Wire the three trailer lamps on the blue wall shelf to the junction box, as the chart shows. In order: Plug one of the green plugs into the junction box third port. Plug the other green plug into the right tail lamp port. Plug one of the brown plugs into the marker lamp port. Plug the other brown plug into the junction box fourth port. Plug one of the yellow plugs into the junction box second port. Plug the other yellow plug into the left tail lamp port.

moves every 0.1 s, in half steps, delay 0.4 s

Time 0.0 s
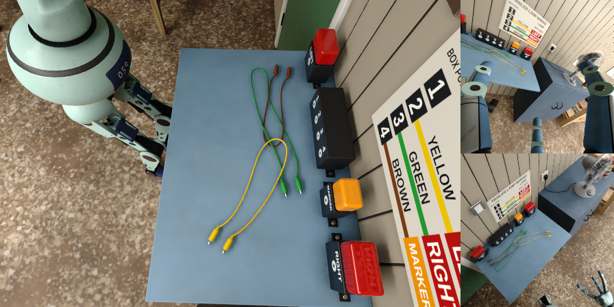C567 R388586302591514462462497408142t500418647i571541647m429541647e363500351

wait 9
R503500500500498500500t500501500i499500500m501500500
R513504501499490507500t500512500i490494500m510494500
R524508500499478513500
R535510499498468520500t500510499i491495499m509495499
R544512499497460524500t500506499i491495499m509495499
R548512500496456526500t500505500i490494500m510495500
R548512500495456527500t500505500i490494500m510494500
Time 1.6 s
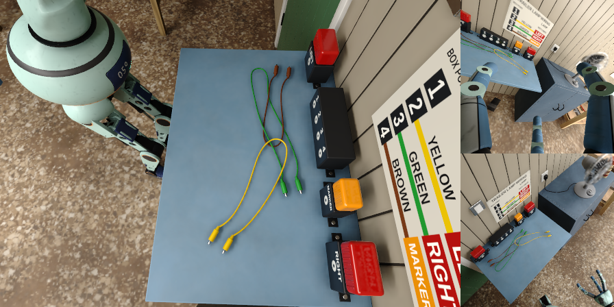C567 R390587302593517467467495406132t500426647i564537647m436537647e364500350

R549512498495456527500t500507500i489494500m511494500
R549512498493456526500t500508500i490494500m510494500
R551514500493456526500t500508500i490494500m510494500
R551514500490456526500t500508500i490494500m510494500
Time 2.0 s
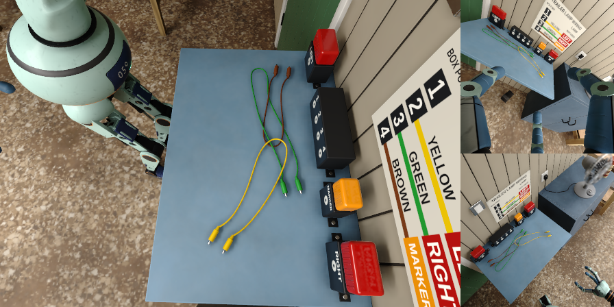C567 R399590303594534495498490401108t500435647i552530647m447531647e373499347

R550512501490456526500t500509500i490494500m510494500
R550512501490456523500t500509500i490494500m510494500
R552514501489456525500t500512500i489494500m510494500
R554514500487456523500t500512500i489494500m511494500
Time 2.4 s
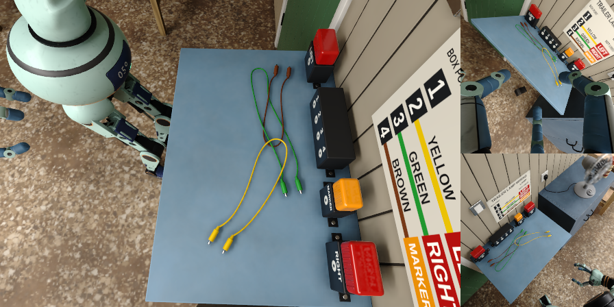C567 R410593304582552523534488407083t500445646i540523647m460523647e384499345

R555514501486456522500t500512500i489494500m511494500
R555514501486456522500t500512500i495497500m505497500
R555514501486456522500t500512500i495497500m505497500
R557516502486456519500t500512500
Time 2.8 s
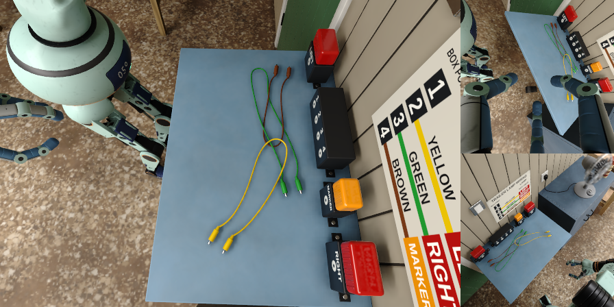C567 R421597305560568542565490425055t500458647i528516647m472516647e395499345

R558516503484456518500t500506497i488493495m512493495
R558516503483456519500t500504500i499500500m501499500
R561516503481456518500t500508498i491495496m509495496
R563518505483456517500t500501502i505503502m496503502
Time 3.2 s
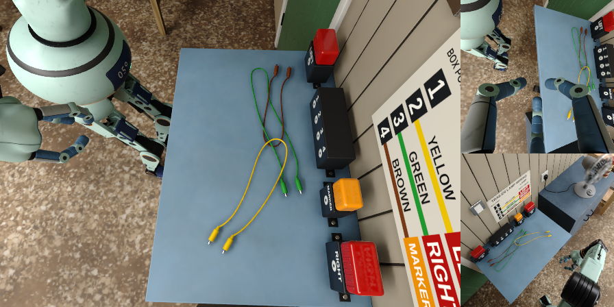C567 R433600305531581550588496452032t500473647i520511647m480512647e407499346

R563518505483456517500t500499501
R565520504481454515500m494503502
R567520506480454514500
R567522506478454513500
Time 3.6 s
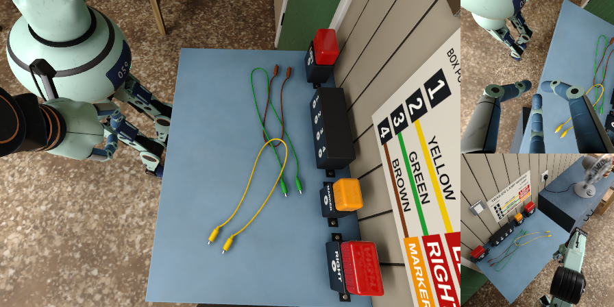C567 R445604306503589545599505484015t500482645i512507644m488507644e418501348

R568520504478454513500
R570522506478454513500
R571524507478454510500
R573524508478454510500
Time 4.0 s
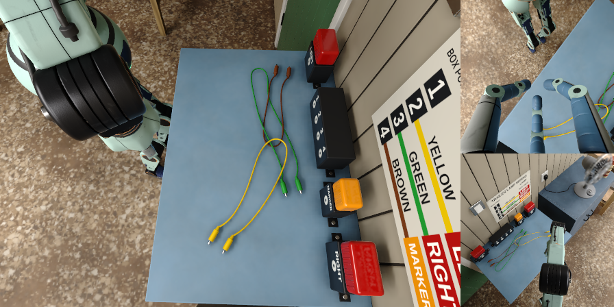C567 R458609307479594529597516516025t500479647i518511646m482510646e429504351

R574524507476454509500
R574526507476454509500
R574526507478454507500
R577528507478454507500
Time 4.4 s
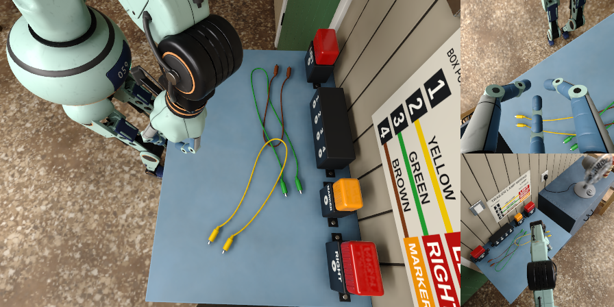C567 R473614308465594503584530545025t500479646i518511647m482510646e440507356

R580528506478454507500
R583530506478452504500
R583532506479452503500
R583534506478454504500
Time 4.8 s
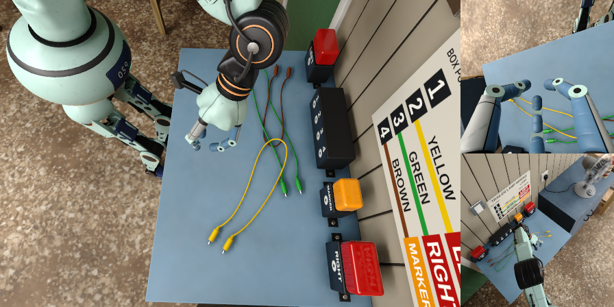C567 R489619309463589475562544565025t500479646i518511647m482510646e451513362

R587536505476452503500
R591538503477452501500
R591540503480452501500
R592542501482452500500
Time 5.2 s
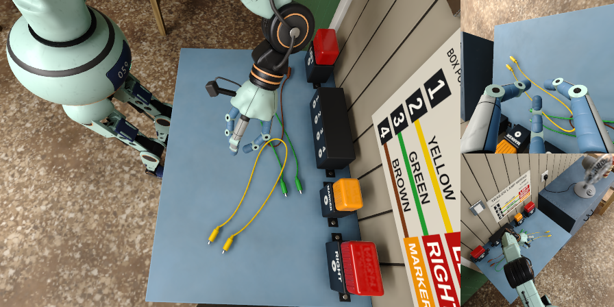C567 R508626310473582450535557574025t500479646i518511647m482510646e460519367

R588544497482456500500
R575542494484464500500
R555538490490474499500
R538534488494482498500
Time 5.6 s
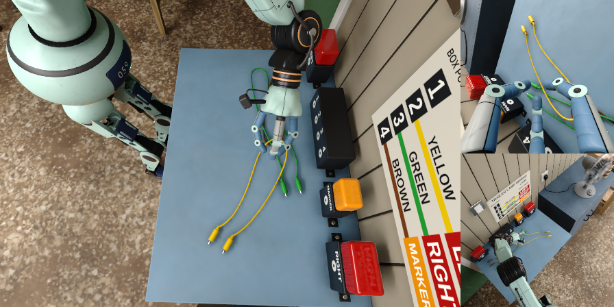C567 R528634310493572431507569572025t500479646i518511647m482510646e469529372

R518520489
R502506494499498499500
hold
hold
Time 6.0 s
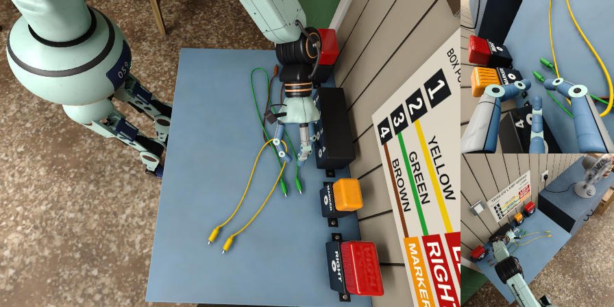C567 R543643309510565425491576565025t500479646i518511647m482510646e475541372

hold
hold
R503514473500498500500
R505526446500496500500
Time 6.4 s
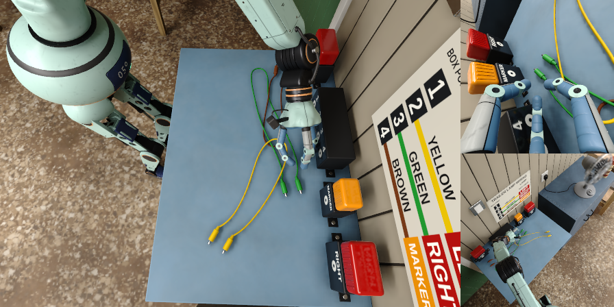C567 R545644308512564425490576564025t500479646i518511647m482510646e476543372

R505532443500496500500
R504532456
R503530473
R500526484500498500500
R500522494
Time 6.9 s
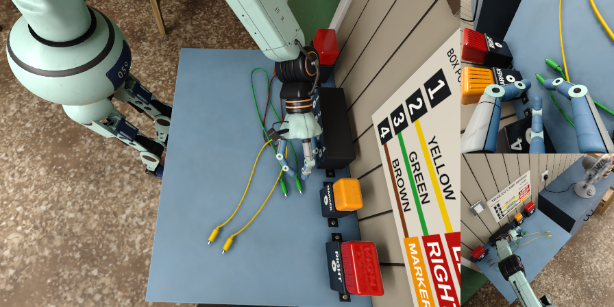C567 R545648301513565425489576564025t500479646i518511647m482510646e476547368

R498522496
Rm499506502
Ri502507503m498507503
Ri503508503m497508504
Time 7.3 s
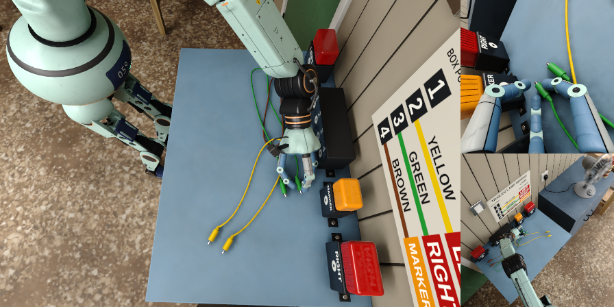C567 R546653296514564425488576563022t500479646i517507645m483506645e477553364

Ri503509504m496509504
Ri504510504m496510504
R494506500i504511504m495511504
R490498505t500503500i500509503m500509503
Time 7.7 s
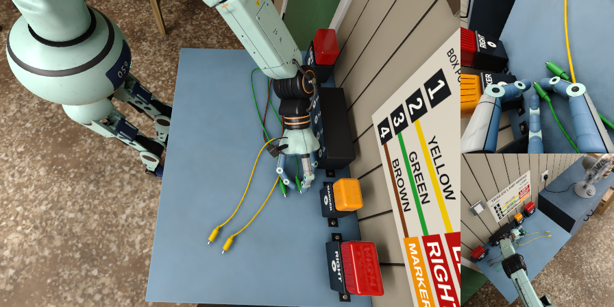C567 R546654296515564425488577563021t500479646i517504644m483504644e477553364

R492500506t500504499i497503500m505504500
Rt500507497i491498497m511499496
R499506501t500510496i486494494m515495493
R500506500t500507497i490496495m510496495
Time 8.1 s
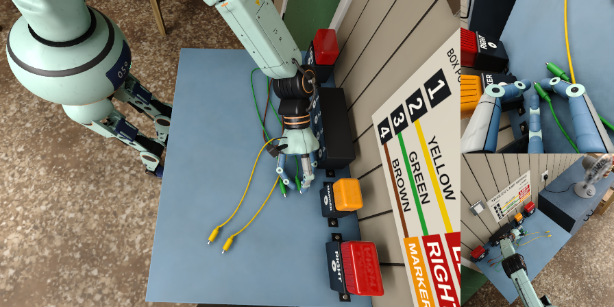C567 R545653296515564425488577563022t500480646i516506646m481505646e477553364

R500504500t500505498i490496495m510496495
R500504500t500503498i489497494m511497494
R500504500m511497495
R500504500m511498495
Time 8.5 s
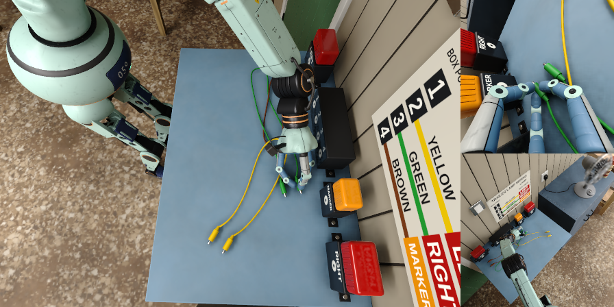C567 R545654297514565425488576563008t500489643i512504644m488504644e477552365

R500506500t500504499i489497495m512498495
Rm512498495
R500506500
R500506500500500500500i488498495
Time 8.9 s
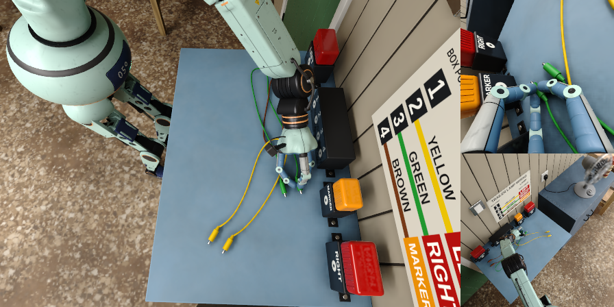C567 R545654297514565425488576563006t500490642i511503644m488502643e477552365

hold
hold
R503494497500498500500
R507482498503496500500
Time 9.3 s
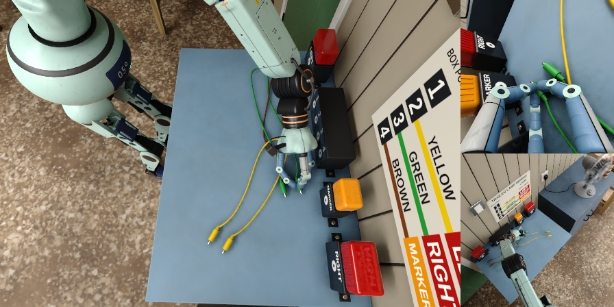C567 R545654297514564425488577563006t500490643i512502644m488502644e477552365

R506468502507488501500
R502460510512478505500
R497460519516468509500
R493466526520460510500
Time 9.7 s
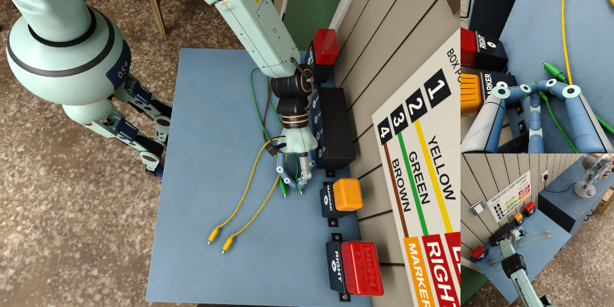C567 R545653297515564425487577563003t500492642i511502644m489502644e477552365

R490472529522456509500
R489480530520452507500
R486486533517450502500
R488488535514454499500t500499501i492500497m508500497
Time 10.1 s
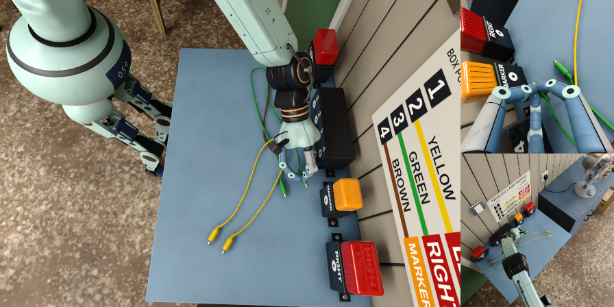C567 R546645300526572436472569566003t500493642i511502644m489502644e473541364

R489492528510464498500t500493503i500504501m500504501
R491500519507474498500
R493504517507478498500t500499500i495500498m505500498
R495500514504482496500t500508497i489495494m511494494
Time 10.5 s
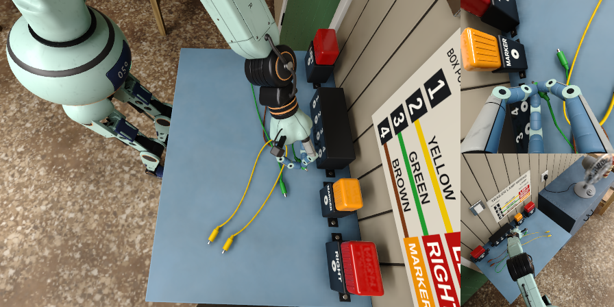C567 R544641307542580458447560560003t500493642i511502644m489502644e465529362

R494500513502482494500t500509496i489494494m511494494
R493502523502472491500t500499503i502502504m498502504
R491504535502460486500t500499503i502502504
R492506539500454482500t500500502i500501503m499501503
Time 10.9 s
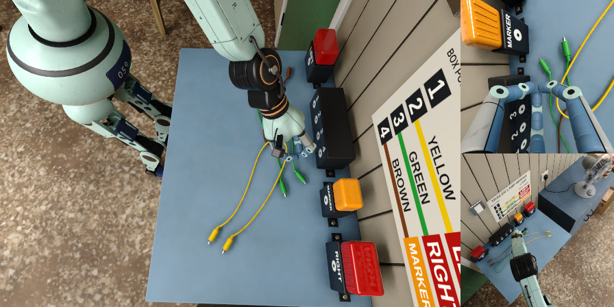C567 R543640312551581471437558551004t500488644i508504644m492504643e461524360

R497510540499454477500t500504501i497499501m503499501
R502512531499464480500t500504500i496498500m504498500
R502510515499482489500t500505500i496498500m504497500
Rt500504498i494496497m506496497
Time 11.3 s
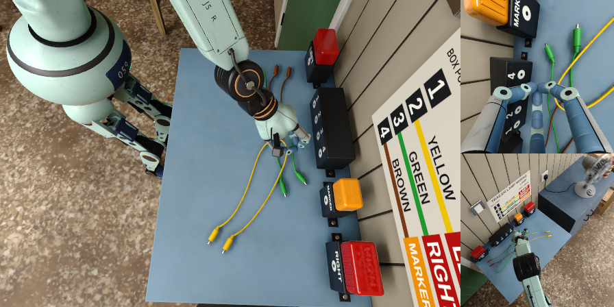C567 R542640318563577485431563536003t500490646i508504646m492505646e458523358

Rt500505497i493496496
R500500500t500505497i493496496m507496496
R499496499502504504500t500503498i495497497m504498497
R496492496504512511500t500496499i503501498m497502498
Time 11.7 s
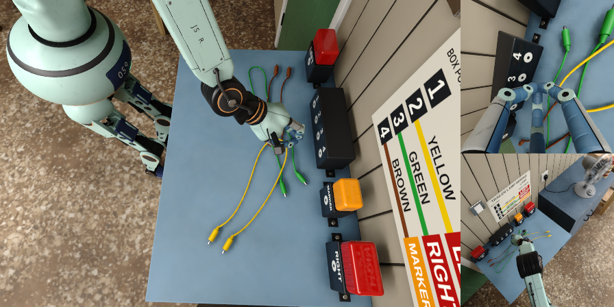C567 R543642324573569498433571521000t500493648i507504648m493504648e458525354

R497490492503520518500t500489500i510506499m490506499
R496492489503528524500t500488500i511507500m489506500
R498496487501534523500
R501500487497536519500t500496500
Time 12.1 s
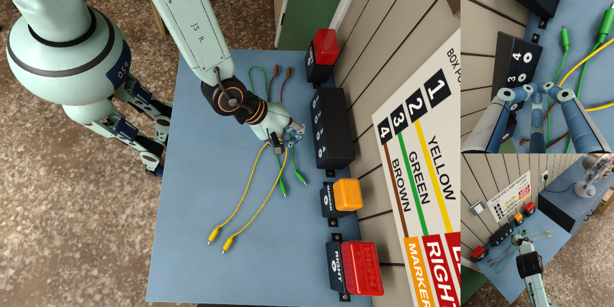C567 R542641323571570497432570523000t500492647i506504647m493504647e458525354

R502502489492534515500i502501500
R499502492491532510500
R499504492489532506500
R501504490485532502500
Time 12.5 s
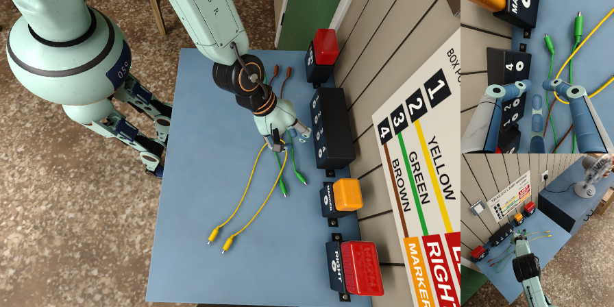C567 R541640321557581485429558540023t500480647i517510647m483510646e458522359

R502506489481532497500
R502506489481534491500
R502508489479534487500
R502510489479530484500
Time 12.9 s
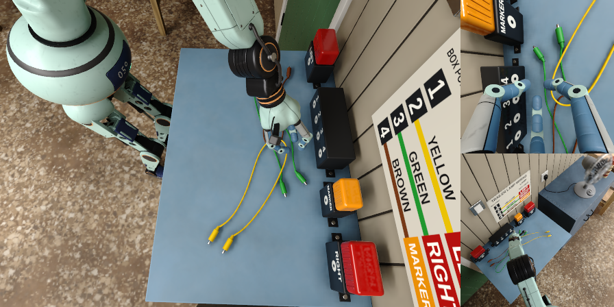C567 R541641318545583467436556552025t500479647i518511647m482510647e461522363

R502510491482522484500
R502512491486516485500
R501510493491510489500
hold
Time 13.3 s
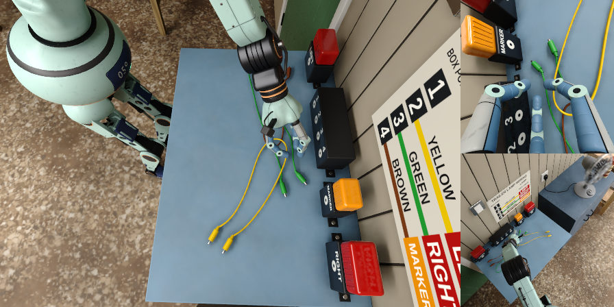C567 R541643315540573445454568557025t500479647i518510647m482510647e466526368

R500502500499502499500
hold
hold
R511510475500496500500
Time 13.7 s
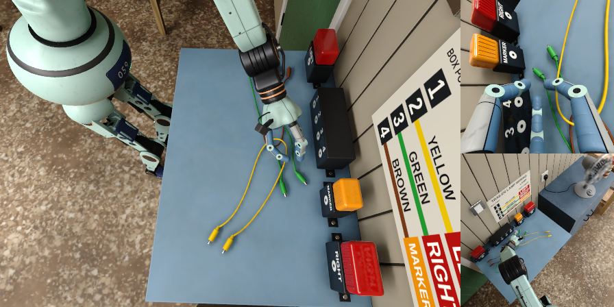C567 R541644313540564435466576555025t500479647i518510647m482510647e469531369

R521520452500494500500
R521524449500494500500
R517524462500494500500
R513522474
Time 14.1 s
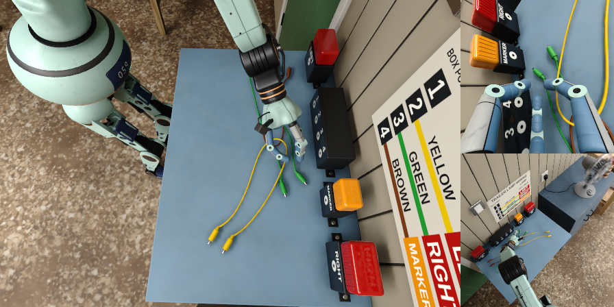C567 R541645312540564434466577555025t500479647i518510647m482510647e470532370

R508520485
R502514494501498499500
R500510500t500501500i499499500m501500500
R500508500500500500500t500504498i495498498m505498498
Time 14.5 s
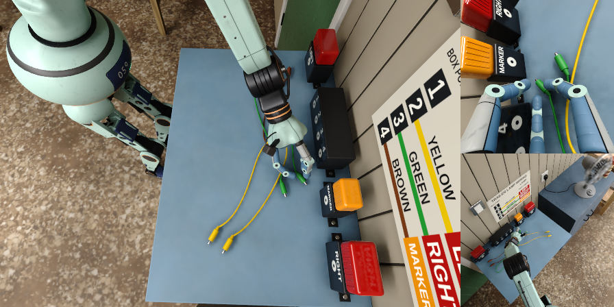C567 R546650303542564436464577553025t500479647i518510647m482510647e471538364

R500508500t500508497i490496496m510496496
Rt500510496i487494494m513494494
R500506500t500506498i492497497m508497497
Rt500504498i491497496m509497496
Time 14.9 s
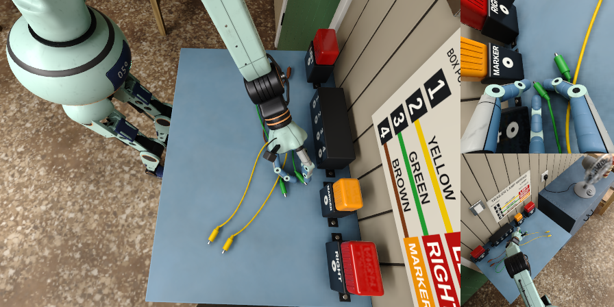C567 R546653302543564437464577553023t500480647i518508646m482508646e472541362

R500504500t500499500i494499498m506500498
Rt500502499i490497495m510498495
R500506500i490498495
hold
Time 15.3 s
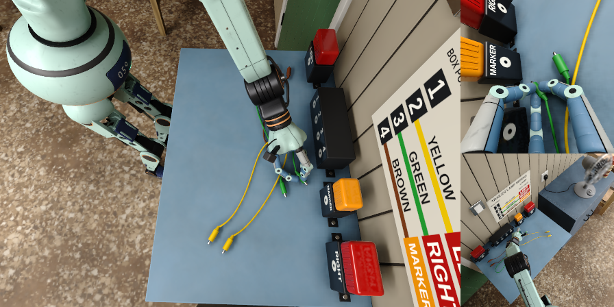C567 R546654301543564437464577553008t500489643i512504644m488504644e472542362

R500506500t500504499i489498496m511498496
hold
hold
Rt500505498i488498495
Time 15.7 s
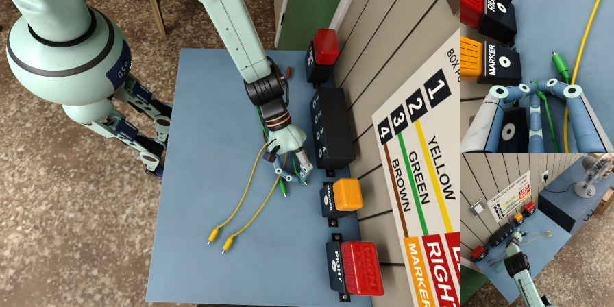C567 R546654302543564437464577553007t500490642i512502643m488502643e473543362

hold
R501504499
R503496500500498500500
R507484504
R508468509504494504500t500503499i488497494m512497494
R507460517508486509500
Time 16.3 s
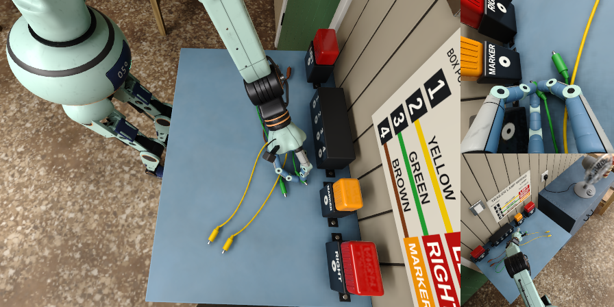C567 R546654302543564436464577553006t500490643i512502644m488502644e473543362

R499460523512478513500
R492464527517472517500
R489470528518468516500
R489476530519464512500
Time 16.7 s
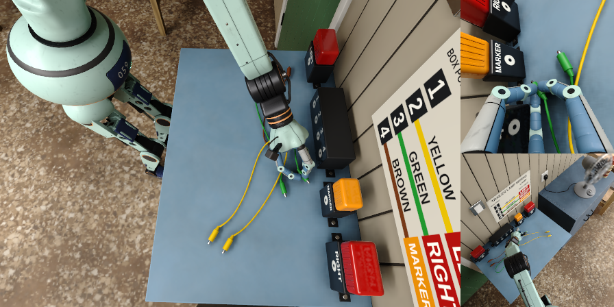C567 R547651303544565438462576553005t500492643i511503644m488503644e471540362

R487486526517466507500
R486492525514468505500
R483496525513468501500m513497493
R485496526512466492500
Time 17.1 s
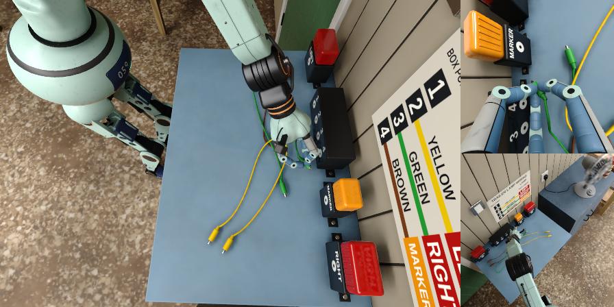C567 R547643309547576455444565551005t500492643i511503644m488503644e465529362

R487498526510466485500
R489502528507464483500
R492508530504464480500
R498512530501468477500t500501499i487497493
